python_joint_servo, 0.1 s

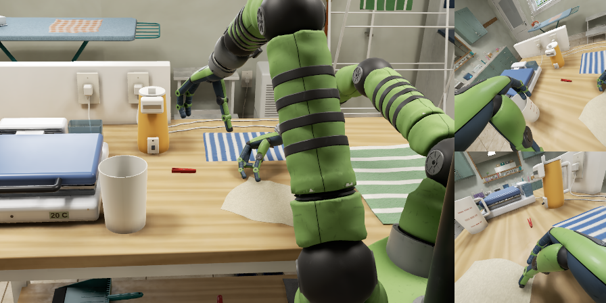R joints 32 65 -5 56 47 62 -60, 704 -417 16, -23 67 -71, 97 25 -7, 14, tips 17 20 147, 15 65 145, 6 33 82. L joints -52 41 -17 90 -43 40 65, 626 -115 315, 0 0 -100, -100 0 0, 118, tips 15 27 141, 23 -110 144, 6 -110 144. Torso joints 587. Camera -303 963 923, 56 -70 -44, -77 -64 3
right.servo_j([0.561, 1.139, -0.083, 0.980, 0.821, 1.081, -1.054])
right.gripper.move(0.014)
right.move_thumb(0.017, 0.020, 0.147)
right.move_index(0.015, 0.065, 0.145)
right.move_middle(0.006, 0.033, 0.082)
left.servo_j([-0.905, 0.712, -0.300, 1.566, -0.746, 0.693, 1.128])
left.gripper.move(0.118)
left.move_thumb(0.015, 0.027, 0.141)
left.move_index(0.023, -0.110, 0.144)
left.move_middle(0.006, -0.110, 0.144)
torso.move(0.587)

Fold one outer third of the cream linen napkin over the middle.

right.servo_j([0.564, 1.126, -0.080, 1.004, 0.825, 1.069, -1.059])
right.move_thumb(0.015, 0.017, 0.147)
right.move_index(0.015, 0.064, 0.144)
right.move_middle(0.007, 0.033, 0.081)
